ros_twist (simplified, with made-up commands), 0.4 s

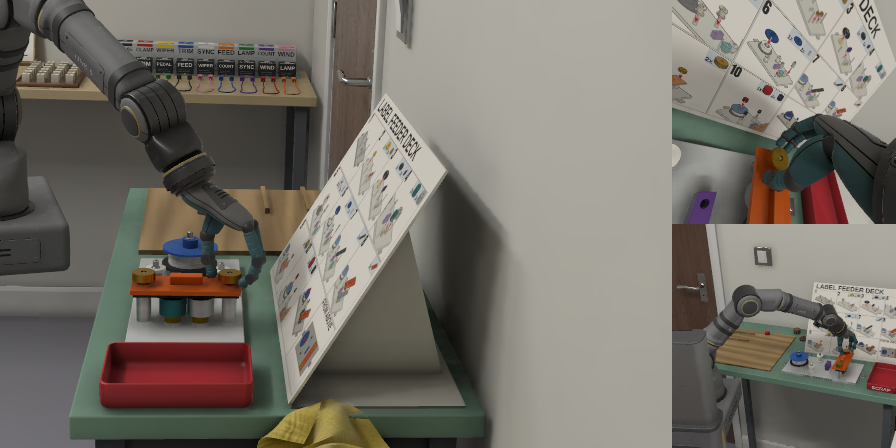R 312 -503 74, -2 0 -100, 70 -71 -1, 35, tips 12 15 104, 20 63 105, 5 63 105. Base. Camera -42 -1750 541, 35 89 -29, 93 -35 5

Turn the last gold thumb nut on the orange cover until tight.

twist: {linear: {x: -0.001, y: -0.002, z: 0.001}, angular: {x: 0.00, y: 0.00, z: 0.01}}
gripper: {position: 0.035}
thumb: {thumb_x: 0.000, thumb_y: 0.000, thumb_z: 0.000}
index: {index_x: 0.000, index_y: 0.000, index_z: 0.000}
middle: {middle_x: 0.000, middle_y: 0.000, middle_z: 0.000}
cmd_vel: {linear: {x: 0.000, y: 0.000}, angular: {z: 0.000}}
